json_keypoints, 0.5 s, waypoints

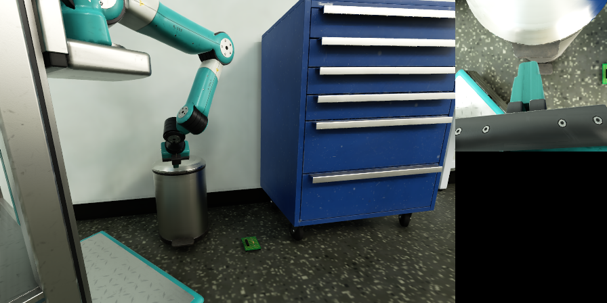R 527 32 410, 41 53 -74, 79 -61 0, 0. Camera -14 -613 636, 79 57 -22, 58 -81 -3
{"arm": {"points": [477.9, -31.3, 499.5, 519.1, 38.6, 410.5, 534.9, 26.3, 410.5]}}

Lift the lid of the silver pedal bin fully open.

{"arm": {"points": [472.8, -35.6, 454.3, 513.9, 34.3, 365.3, 529.9, 21.9, 365.3]}}
